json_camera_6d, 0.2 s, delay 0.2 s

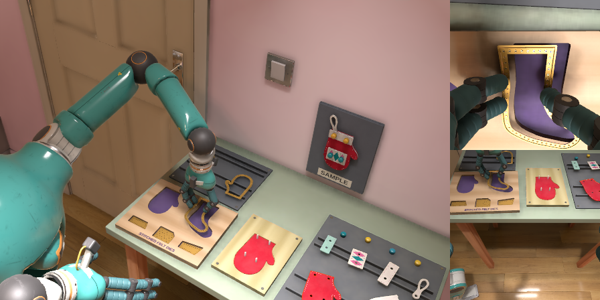R -195 229 913, 42 6 90, 85 32 -42, 126, tips 0 -75 146, 12 74 147, -12 74 147. L -73 158 1400, -6 77 64, 84 39 -39, 29, tips 0 22 146, 12 -23 147, -12 -24 147. Base. Camera 1053, 4 -77 -64
{"right": {"position": [-0.195, 0.229, 0.913], "rotation": [0.309, -0.947, -0.085, 0.851, 0.316, -0.420], "gripper": 0.126, "thumb": [0.000, -0.075, 0.146], "index": [0.012, 0.074, 0.147], "middle": [-0.012, 0.074, 0.147]}, "left": {"position": [-0.073, 0.158, 1.400], "rotation": [0.545, -0.512, 0.664, 0.837, 0.387, -0.388], "gripper": 0.029, "thumb": [0.000, 0.022, 0.146], "index": [0.012, -0.023, 0.147], "middle": [-0.012, -0.024, 0.147]}, "base": [0.000, 0.000, 0.000]}

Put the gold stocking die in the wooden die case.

{"right": {"position": [-0.195, 0.229, 0.913], "rotation": [0.309, -0.947, -0.085, 0.851, 0.316, -0.420], "gripper": 0.126, "thumb": [0.000, -0.075, 0.146], "index": [0.012, 0.074, 0.147], "middle": [-0.012, 0.074, 0.147]}, "left": {"position": [-0.062, 0.169, 1.400], "rotation": [0.552, -0.503, 0.665, 0.832, 0.384, -0.400], "gripper": 0.014, "thumb": [0.000, 0.011, 0.142], "index": [0.012, -0.014, 0.145], "middle": [-0.012, -0.015, 0.144]}, "base": [0.000, 0.000, 0.000]}
